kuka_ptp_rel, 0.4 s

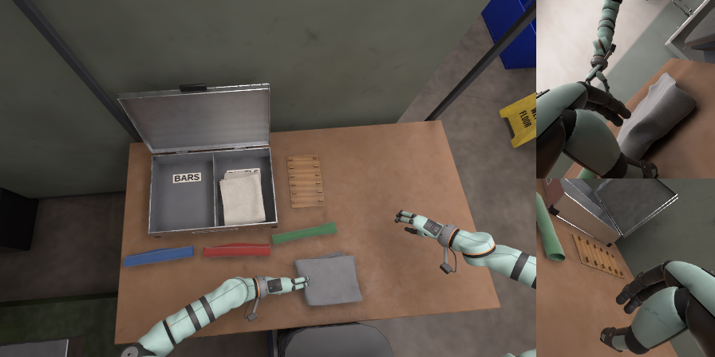R joints 103 96 -119 126 21 -2 70, 455 -240 962, 24 24 -94, 67 66 34, 28, tips 13 19 104, 18 60 105, 3 59 105. L joints 29 73 -55 129 144 -23 -82, 310 96 884, 7 -59 -80, -9 80 -60, 55, tips 12 -6 104, 17 -73 105, 3 -73 105. Torso joints 236. Base. Camera 296 191 1891, 34 -3 -94, -8 -100 0

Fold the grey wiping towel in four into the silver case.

R: PTP_REL {A1 -0.32, A2 -0.04, A3 0.29, A4 -0.03, A5 -0.04, A6 -0.04, A7 0.03}
R: GRIP(28.3)
L: PTP_REL {A1 -1.03, A2 -1.02, A3 1.08, A4 -0.50, A5 -1.44, A6 -0.75, A7 1.22}
